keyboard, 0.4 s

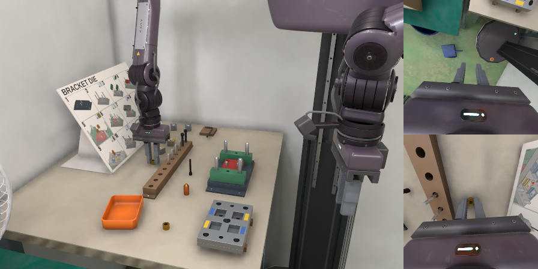R -166 515 993, 0 100 0, -96 0 27, 15. L 247 345 496, 0 100 0, 14 0 99, 24. Camera 531, 0 39 92, 100 1 0

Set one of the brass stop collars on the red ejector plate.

R> d12 r52 s5 x15
